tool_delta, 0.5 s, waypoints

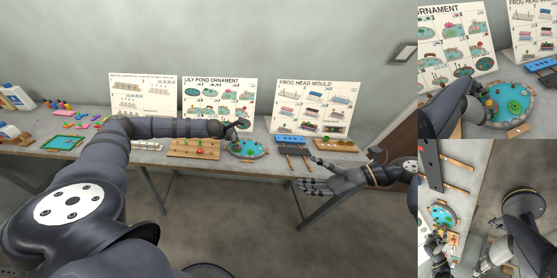R 341 419 296, -92 4 39, 0 99 -11, 96, tips 15 -12 123, 21 106 124, 4 106 125, -13 107 122, -28 104 102. L 140 488 513, 51 86 -5, -11 1 -99, 11, tips 15 -28 124, 16 -66 125, 7 -43 69, -10 -41 62, -22 -40 56. Base. Head 35 42. Camera 548, 0 67 74, 100 0 0

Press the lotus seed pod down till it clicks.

R500500500t500500500 L508496486499495499501t500500500i499499500m499500504r500500504l500500502 B500500500
